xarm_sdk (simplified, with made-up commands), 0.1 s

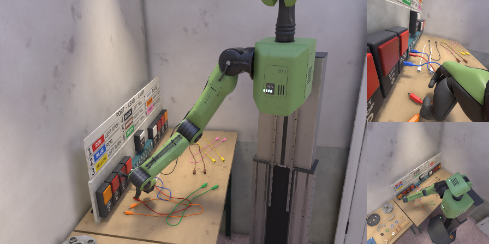R 280 -511 41, -3 -38 -92, -99 -8 6, 13, tips 17 27 106, 17 67 108, 6 43 74, -10 40 66. Base. Camera 1210 292 877, -79 -48 -39, -51 86 -4
arm.set_servo_cartesian([279.8, -511.3, 41.1, 176.0, -22.2, -84.0])
arm.set_gripper_position(114)
arm.move_thumb(16.8, 27.2, 106.0)
arm.move_index(17.3, 66.8, 107.7)
arm.move_middle(6.2, 43.4, 73.9)
arm.move_ring(-9.8, 40.1, 66.0)
base.move(0.0, 0.0, 0.0)

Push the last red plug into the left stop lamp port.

arm.set_servo_cartesian([280.2, -511.0, 37.2, 176.2, -22.2, -84.3])
arm.move_thumb(16.5, 27.2, 106.2)
arm.move_index(17.2, 66.9, 108.2)
arm.move_middle(6.1, 43.5, 74.2)
arm.move_ring(-9.8, 40.1, 65.8)
base.move(-0.1, 0.0, 0.0)
